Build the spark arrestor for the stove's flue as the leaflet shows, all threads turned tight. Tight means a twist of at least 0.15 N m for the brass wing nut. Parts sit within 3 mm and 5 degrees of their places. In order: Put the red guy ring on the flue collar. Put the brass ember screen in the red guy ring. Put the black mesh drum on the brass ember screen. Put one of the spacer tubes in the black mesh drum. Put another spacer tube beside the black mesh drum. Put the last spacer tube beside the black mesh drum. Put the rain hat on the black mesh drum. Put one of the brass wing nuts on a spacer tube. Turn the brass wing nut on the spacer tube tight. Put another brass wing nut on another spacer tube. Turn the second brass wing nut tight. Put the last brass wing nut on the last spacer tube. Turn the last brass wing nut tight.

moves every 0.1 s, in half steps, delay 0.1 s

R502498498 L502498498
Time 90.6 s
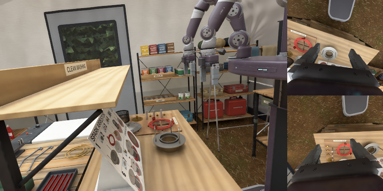C514 R575545547500600500519500402094e607429528 L576544459499600500521500402094e616433439

B504498497
B515493491
L500500500 B528486483
B539479475
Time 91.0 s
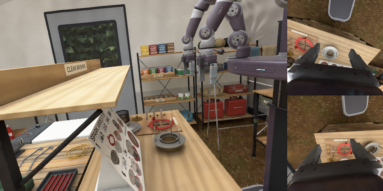C514 R573544550500600500517500401094e602429531 L571543463499600501518501402094e608433442

B547475470
B549474469
B546476471
B539480476
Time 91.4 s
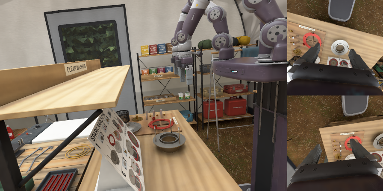C514 R555545566501600499508499400094e586429543 L546545479500600500509500400094e584433454

B528486482
B513493491
hold
hold
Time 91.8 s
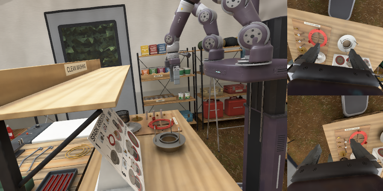C514 R552545572501600499504499400094e582428548 L539544485500600500506500400094e577433459

hold
hold
hold
hold
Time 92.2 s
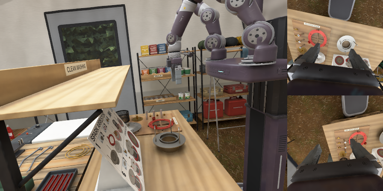C514 R552545571500600500505500400094e581429548 L540544485500600500506500400094e576433459

hold
hold
hold
L510502477501506498500
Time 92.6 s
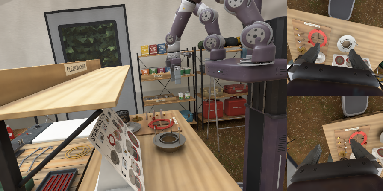C514 R552545571500600500505500400094e581429548 L540544485499600500506500400094e576433459

L518508452503512495500
L528514426506518492500
R500500494 L538518409508522492500
R493512481500504500500 L541518400508524492500
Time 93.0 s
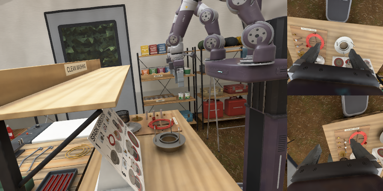C514 R552545571500600499505499400094e581429548 L545547471505600504493505400094e576431451

R482526465500508500460 L541518398511526493500
R468544449500512500460 L540518400511526495500
R458556437501516502460 L540520400514524496500
R456562429501516502476 L540520400515524500500
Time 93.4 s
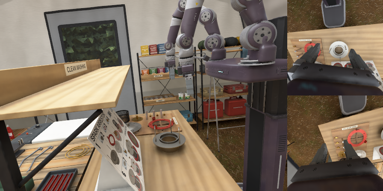C514 R545554561501600500496500400052e571434546 L553551449510599512475515404094e575431437

R455564425501516502500 L539520398515524502500
R455564423501518502500 L539520398516524506500
R455564423501518502500 L538520401517524510500
R455564425499518502500 L536518401516524514500
